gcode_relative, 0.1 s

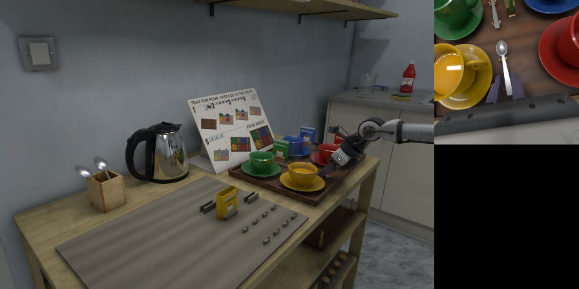R 720 -227 34, 54 19 -82, 35 -94 1, 18. Base. Camera 114 521 461, 83 -45 -34, -48 -88 -1

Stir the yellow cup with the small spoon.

G91 G1 X-1.9 Y-0.7 Z11.0 A0.3 B0.0 C0.0 S40.4
